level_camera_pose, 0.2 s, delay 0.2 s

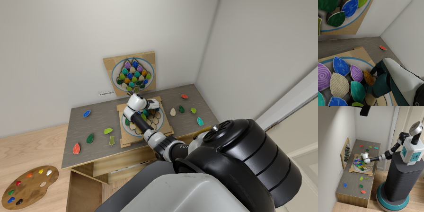R -45 708 512, 3 100 1, 76 -3 65, 15, tips 16 25 124, 15 66 125, 7 44 67, -10 41 60, -21 40 55. Base. Head -40 52. Camera 746, 0 79 61, 100 0 0
R489677378503600501576497565015t500500500i500500500m500500500r500500500l500500500 B500500500 E500500

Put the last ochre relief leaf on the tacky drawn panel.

R490675378503600501576497565019t500497500i500503500l501500500
